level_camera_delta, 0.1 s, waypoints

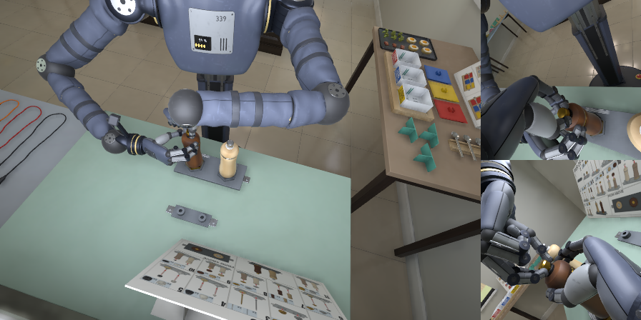R -104 562 438, 86 0 51, 51 -1 -86, 47, tips 15 13 125, 24 74 125, 7 75 125, -10 43 56, -22 41 51. L -102 526 442, 0 100 1, 38 1 -93, 11, tips 17 -33 124, 23 -60 126, 7 -59 125, -10 -43 56, -22 -41 51. Base. Camera 711, 7 83 55, 100 -9 0

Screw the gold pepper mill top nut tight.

R499500501500499501486t504533493i498484497m499483495r500500500l501499501 L500500500499515500489t494471487i498518493m498514494r500501500l501500500 B500500500
